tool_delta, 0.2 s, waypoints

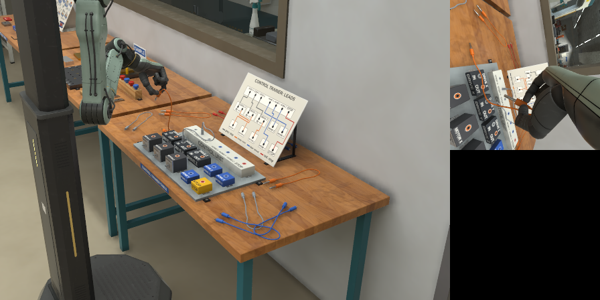R -256 806 2167, 48 82 -32, 56 0 83, 1, tips 25 41 129, 25 68 131, 8 55 75, -13 52 67. Base. Camera 1078, 0 44 90, 100 -1 0

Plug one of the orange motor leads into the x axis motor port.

R498496506500497500499t501508496i501492496m500500500r500500500
